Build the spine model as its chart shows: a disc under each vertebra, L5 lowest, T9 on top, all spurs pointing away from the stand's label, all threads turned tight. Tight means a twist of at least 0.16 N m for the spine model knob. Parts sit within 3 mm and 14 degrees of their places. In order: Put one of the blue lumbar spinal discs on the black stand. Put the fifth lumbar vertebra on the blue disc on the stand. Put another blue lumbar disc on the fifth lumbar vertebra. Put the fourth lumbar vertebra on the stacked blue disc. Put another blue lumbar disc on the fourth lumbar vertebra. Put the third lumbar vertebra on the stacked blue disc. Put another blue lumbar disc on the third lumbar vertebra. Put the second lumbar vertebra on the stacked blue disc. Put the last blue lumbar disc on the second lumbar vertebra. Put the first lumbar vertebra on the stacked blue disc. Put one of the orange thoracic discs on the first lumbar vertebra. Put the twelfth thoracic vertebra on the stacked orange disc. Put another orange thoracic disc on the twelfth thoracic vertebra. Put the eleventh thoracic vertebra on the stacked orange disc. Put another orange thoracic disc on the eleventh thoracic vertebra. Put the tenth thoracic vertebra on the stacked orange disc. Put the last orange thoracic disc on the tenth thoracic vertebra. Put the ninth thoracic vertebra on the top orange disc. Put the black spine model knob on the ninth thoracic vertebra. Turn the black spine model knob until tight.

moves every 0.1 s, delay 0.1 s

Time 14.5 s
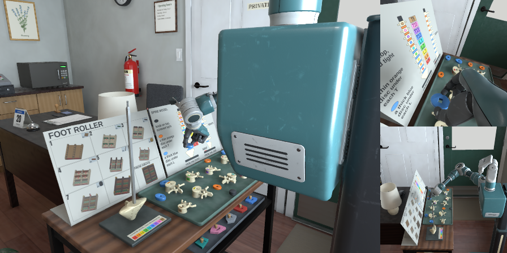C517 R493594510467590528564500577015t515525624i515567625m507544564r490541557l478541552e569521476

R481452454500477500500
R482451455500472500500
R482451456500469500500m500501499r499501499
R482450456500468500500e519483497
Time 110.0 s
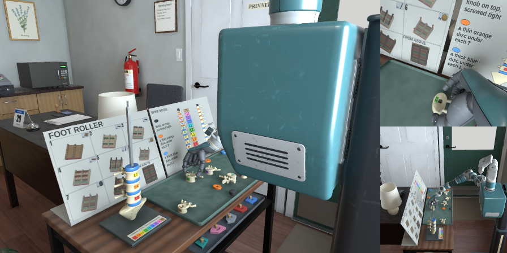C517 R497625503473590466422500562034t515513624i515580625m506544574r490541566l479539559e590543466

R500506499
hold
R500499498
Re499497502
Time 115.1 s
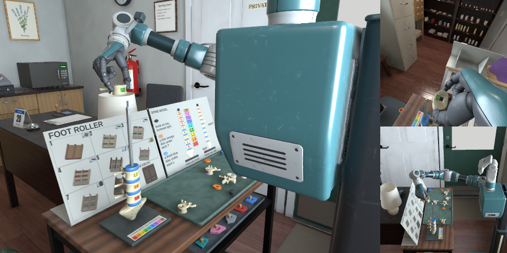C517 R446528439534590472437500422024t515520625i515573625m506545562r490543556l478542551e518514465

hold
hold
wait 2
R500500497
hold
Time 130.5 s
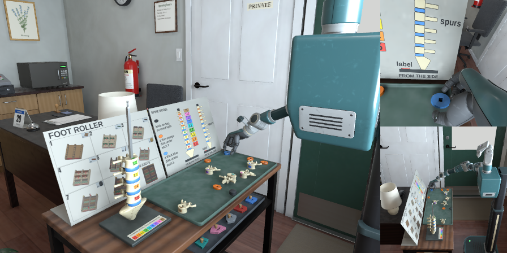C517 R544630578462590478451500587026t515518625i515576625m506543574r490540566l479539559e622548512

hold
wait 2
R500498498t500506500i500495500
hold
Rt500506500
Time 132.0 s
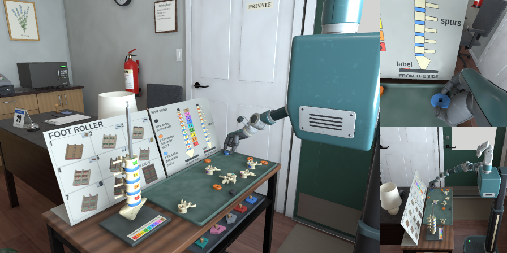C517 R544630578462590479451500587014t515527624i515569625m506543571r490540563l479540557e622548512

R499476497m500500497l501501498
R498463494m500500497r500500497l501501498e513474506
R493453485m500500497l500500498e517466507
R485450471m500500497r500501497l500500498
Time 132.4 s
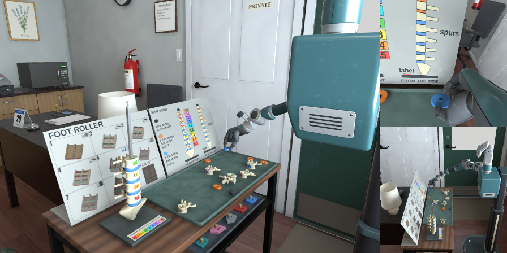C517 R544622578462590479451500587014t515527624i516569625m507544568r491540560l479540554e626541513

R478450458
R474450453499500500500m500501498l500501498
R474452452m500501498r499501498
R473455451499499500500
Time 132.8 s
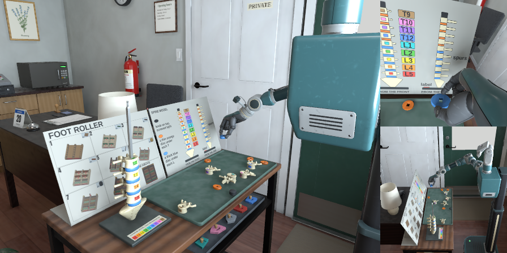C517 R536601564462590479451500587014t515527624i516569625m507544565r491541558l479541552e633528514

R472458449
R472461447r500502499
R471463445500498500500
R470466444
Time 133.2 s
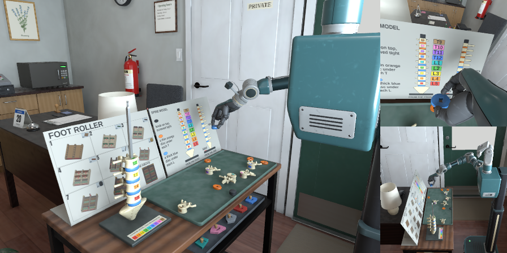C517 R524584545462590479450500587014t515527624i516569625m507545563r490542556l479541551e634526514

R469469443499498500500e477503507
R470470443499498500500e471502508
R470469442500497500500e464503508
R470469442e459503508
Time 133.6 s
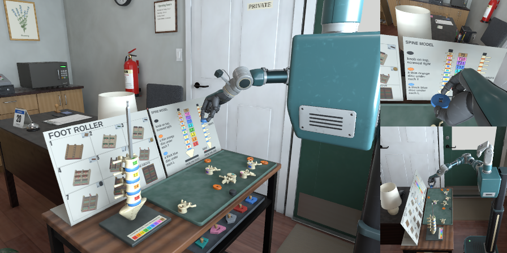C517 R509569520462590478448500586014t515527624i516569625m507545563r490543556l479541551e621527518

R470469443500498500500
R470469443500498500500
R470469443500498499500
R470469443500498500500
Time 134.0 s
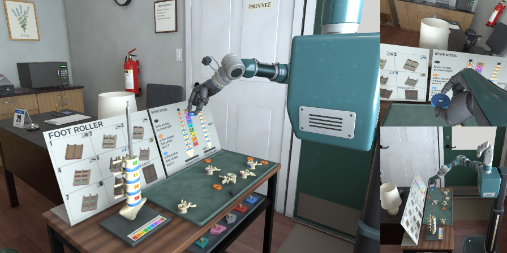C517 R497558500463590477446499584014t515527624i516569625m507545563r490543556l479541551e605528520

R470469443500498500500e436489491
R470469443500498500500e438485488
R470469443500498500500e438482482
R470471443500498500500e439481476
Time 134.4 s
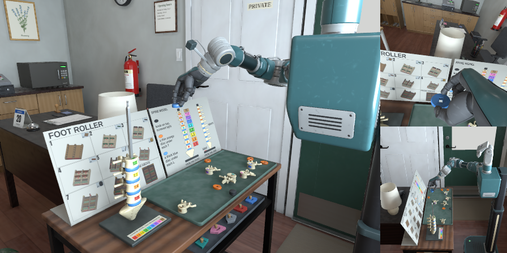C517 R484545478463590476444499583014t515527624i516569625m507545563r490543556l479541551e579524518

R472473444500498500500
R473477446500498500500
R475481449500498500500
R477486452
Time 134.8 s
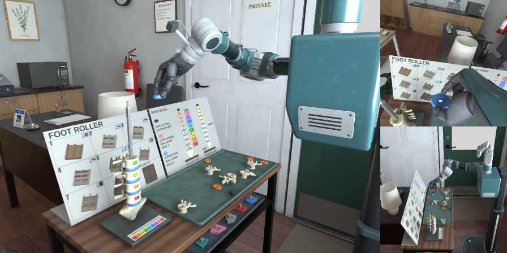C517 R471534456464590475442500582014t515527624i516569625m507545563r490543556l479541551e554517508

R482490459500499500500e473478475
R488494470e484476483
R494496483e493485492
R498498493
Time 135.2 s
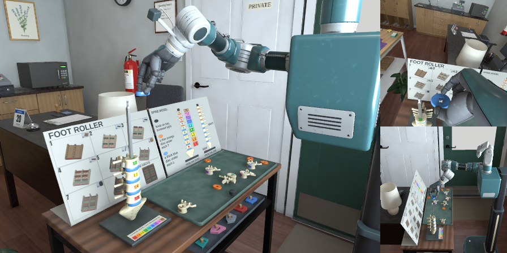C517 R462530440465590475441500581014t515527624i516569625m507545563r490543556l479541551e541509497

hold
R500500499
hold
R497500495
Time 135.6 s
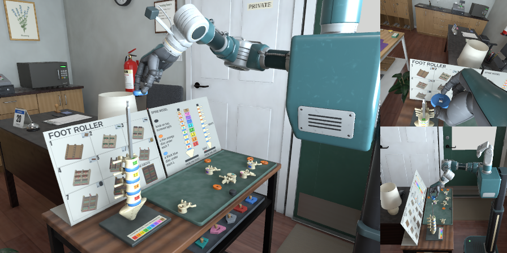C517 R461530439465590474441500581014t515527624i516569625m507545563r490543556l479541551e540507496

R491501491500499500500
R485502486
R480502484500499500500
R483502485
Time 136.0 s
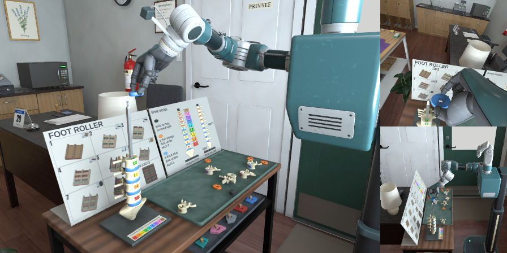C517 R458530436465590474440500580014t515527624i516569625m507545563r490543556l479541551e538508494

R490504490500499501500
R497506496
R500509499
R501511499
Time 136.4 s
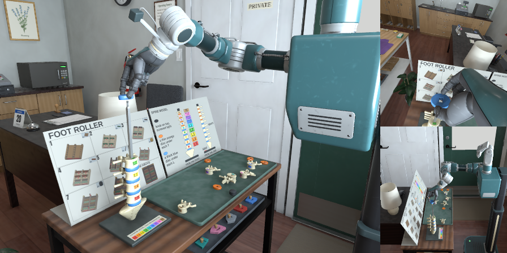C517 R453532433465590473439500579014t515527624i516569625m507545563r490543556l479541551e534509490

R501512499
R500514499
R500513499
R500518499e502507503
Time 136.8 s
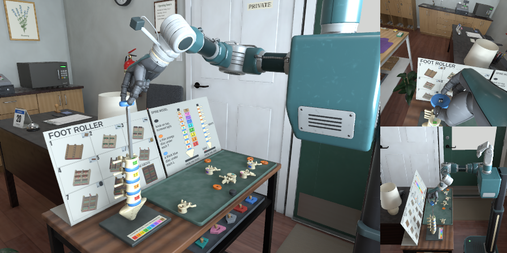C517 R453537433465590473439500579015t516527624i516568625m507545563r490543556l479541551e534512490

R500527499
R500536499
R499542499t503513497
R500545499e503525501
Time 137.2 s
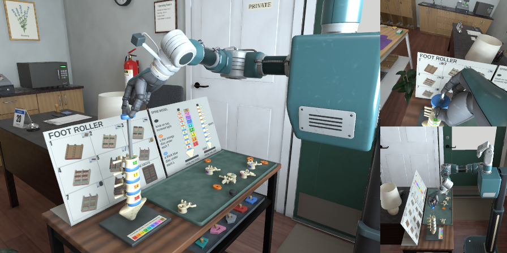C517 R453547433465590473439500579015t515526624i515568625m507545563r490543556l479541551e535517491

R500547499e503524500
R500544499e503523499
R500539498e503520499
R500530498
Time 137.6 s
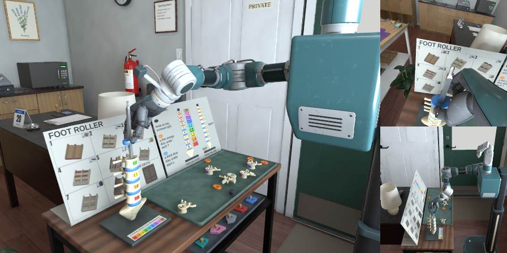C517 R453567433465590473439500579015t516526624i515568625m507545563r490543556l479541551e537529491

R500521498
R500511498
R500504498
hold
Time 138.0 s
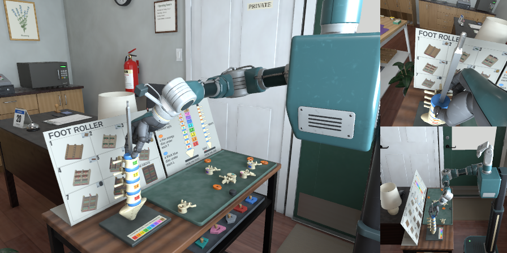C517 R453575432465590473439500579015t516526624i515568625m507545563r490543556l479541551e537532491

hold
Rt501510498i501492498
R499500499t500503499i500497499
Rt500499500i500501500
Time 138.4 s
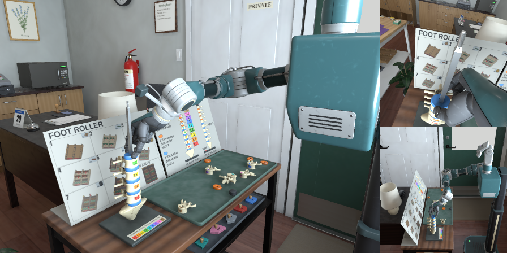C517 R453575432465590473439500579015t516526624i516568625m507545563r490543556l479541551e537532491

R500498499t500499500i500501500
R503493501t501499500i500502500
R508486504t501498500i500503500
R517479512t500493500i500506501m500500502r500499501l500499501
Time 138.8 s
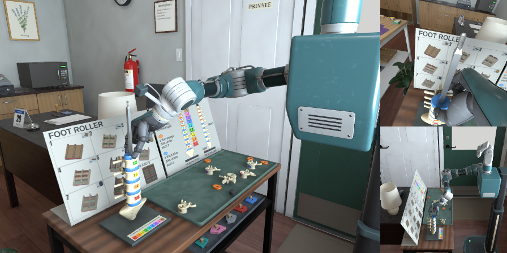C517 R453574433465590473439500579018t516524625i515569625m507545563r490543556l479541551e537531491

R525477519500499500500t500490500i500509501m500499506r500499502l500499504e519486525
R533482528500493499500t499492500m500498507r500498506l500499503e533487536
R536490531500484500500m500499507r500499504l501499506e547490543
R532502530500474500500m500500505r500497504
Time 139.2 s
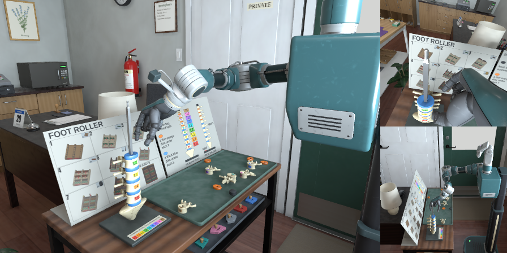C517 R465565442467590471434500575031t516515625i515578626m507543569r490541560l478540554e551526505

R525513524500467500500m500501504r500498503l501499504
R520518521500464499500r500499503l500500502
R519519519500463500500r500500502e545494521
R517517517500466500500r500500502l500500501e533485515
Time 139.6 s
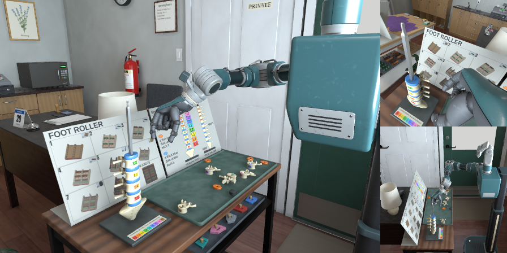C517 R476570451484590460408501538032t515514624i515579626m507544574r490539564l479539559e573525516

R515515517500469501500r500500502e523483510
R514514517500471501500r500501501e517494506
R514514517499471500500r500501501e511503503
R516515517499471500500e507510501
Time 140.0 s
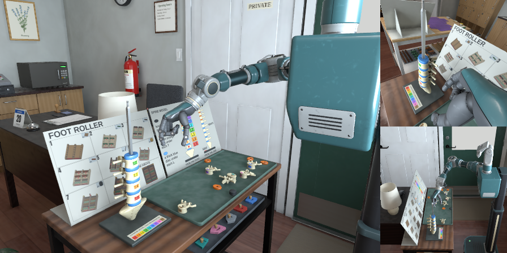C517 R483576457500590457400500500033t515514624i515579626m507544574r490539565l479539560e579521519

R518516519500469501500
R522518521500465501500
R525519523500463500500
R526519524500462500500
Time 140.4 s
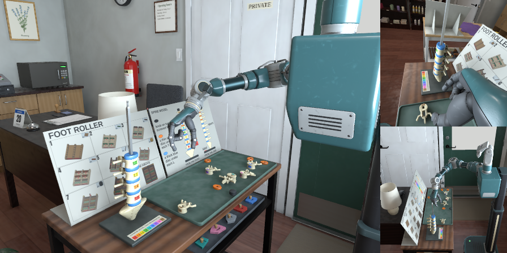C517 R493584467521590461412500452032t515514624i515579626m507544574r490540566l479539560e581530518

R527519525500462500500e487512493
R528520525500462500500e484507493
R528521526501463500500e483504493
R528522526501462500500
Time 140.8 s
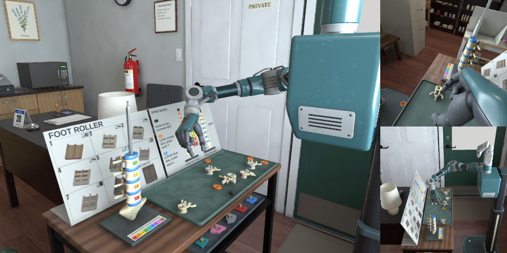C517 R505592478537590476448499415032t515514624i515579626m507544574r490540566l479539560e576534516

R528523526501462500500
R528525525501462500500
R528526525502463500500e485505492
R527527524502463500500e487503493
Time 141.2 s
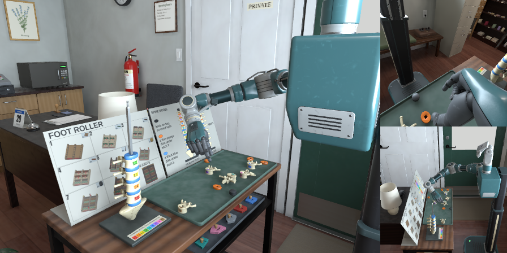C517 R517602489543590497497498400032t515514624i515579626m507544574r490540566l479539560e570537513

R526526523502464500500e490502495
R523525521502467500500
R518519516502474500500
R512513510502482500500
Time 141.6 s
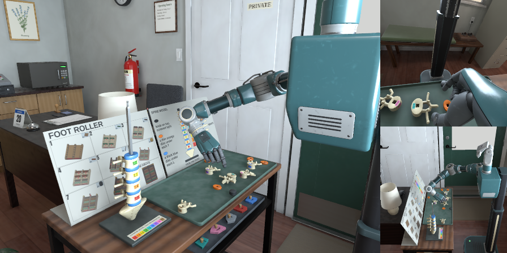C517 R526611498540590516539499408032t515514624i515579626m507544574r490540566l479539560e568538512

R506506505501491500500
hold
hold
hold
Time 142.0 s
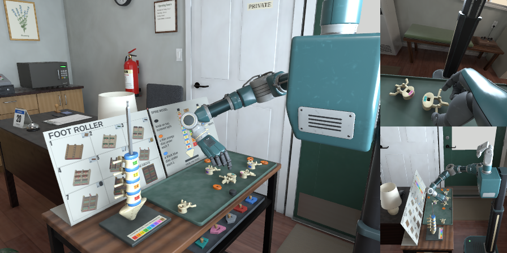C517 R530615502537590523553500415032t515514624i515579626m507544574r490540566l479539560e568538512

hold
hold
R501500499
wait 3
R505504501
R511509503
R517515505
R519519505
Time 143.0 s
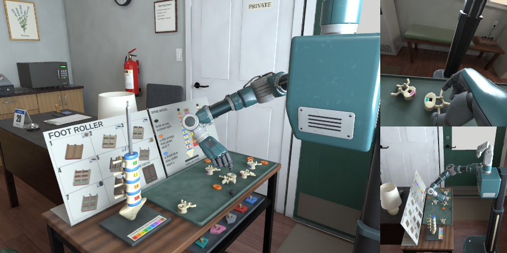C517 R532617503537590523553500415032t515514624i515579626m507544574r490540566l479539560e570539512

R514522504
R507521501
R501517499
R500512498
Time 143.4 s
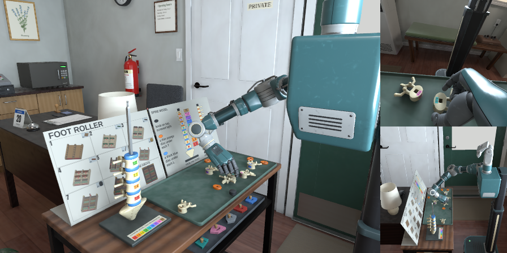C517 R537625504537590523553500415032t515514624i515579626m507544574r490540566l479539560e573543512

R500506499
hold
hold
hold
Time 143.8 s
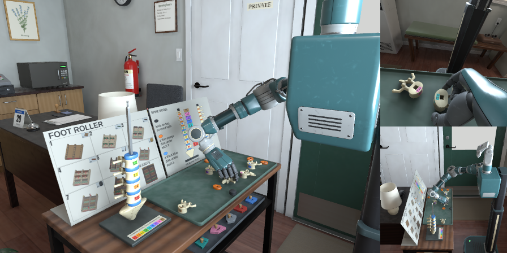C517 R537629504537590523553500415032t515514624i515579626m507544574r490540566l479539560e572545511

Rt500505500i500495500
hold
Rt500505500i500494500
Rt500504500i500494500
Rt500504500i500494500
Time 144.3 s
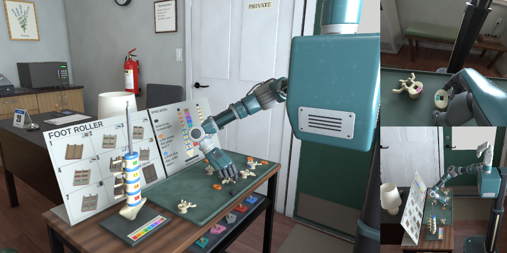C517 R537628504537590523553500415026t515518625i515574626m507544574r490540566l479539560e572545511

Rt500504500i500493500
Ri500495499
Rt500509498i501490497m500500498r500500498l500500498
Rt501515497i502486496m500500497r500500497l501500497
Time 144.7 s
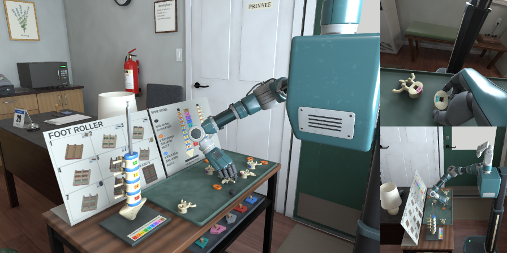C517 R537628504537590523553500415023t515519625i515571626m507544574r490540566l479539560e572545511

Rm500500497
R500495498t501516497i502485497m500500497r500500497l501501497
R501488498m500500497r500500497
R499477498500501500500m500500497l500500498e502486506
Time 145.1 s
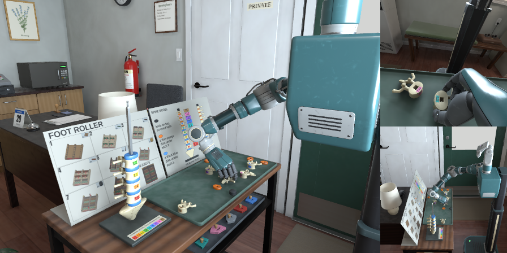C517 R537627504537590523553500415022t515520624i516570626m507544570r491540562l479540556e573544511

R496464496500503500500m500500497r500500497l500500498
R485455490500510500500
R471453481500521499500m500500497r499500497l500501498
R459454474500529499500
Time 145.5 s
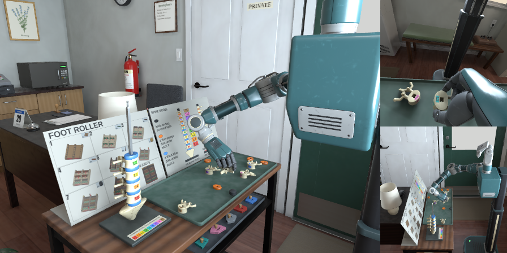C517 R534613502538590519545500411022t515520625i516570626m507544567r491540559l479540554e573537514

R454455471500532499500m500500497r500501498l500501498e484488496
R455454471500532500500e486485498
R455454471500532500500e489485498
R456454471500531500500t502516497m500501499r499502499l500501499e490486498
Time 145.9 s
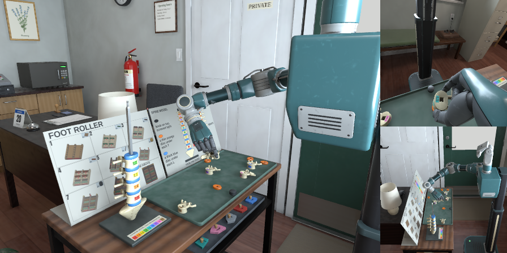C517 R515594491544590501502500400022t515520625i516570626m507544564r491541557l479541552e567531513

R456453471499529500500e487486497
R457453471499526500500e486485496
R457452470500523501500e485481495
R458452470500520501500e481480492
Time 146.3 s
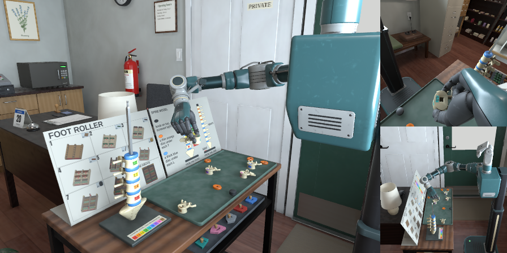C517 R498578481542590485467500405022t515520625i516570626m507545563r490542556l478542551e563527512

R459451470500517500500e477478488
R460451470500515500500e474478485
R460450470500513500500e473476482
R461450470500511501500e471473478
